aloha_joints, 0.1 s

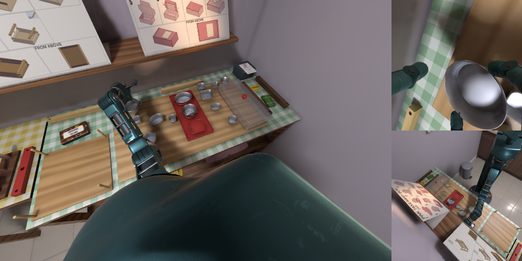R joints 5 40 80 -28 -55 -154, 725 -127 105, 44 -24 -87, -76 42 -50, 87, tips 0 -50 152, 46 27 153, -46 26 152. Torso joints 532. Base. Head -42 59. Camera 80 -46 651, 38 -35 -85, -68 -74 0
[0.085, 0.706, 1.389, -0.490, -0.964, -2.691, 0.59, 0.000, -0.050, 0.152, 0.046, 0.027, 0.153, -0.046, 0.026, 0.152, 0.532, 0.000, 0.000, 0.000, -0.741, 1.025]

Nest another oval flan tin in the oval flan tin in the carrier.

[0.124, 0.705, 1.399, -0.610, -1.028, -2.586, 0.49, 0.000, -0.050, 0.152, 0.040, 0.023, 0.153, -0.040, 0.023, 0.152, 0.532, 0.000, 0.000, 0.000, -0.741, 1.025]
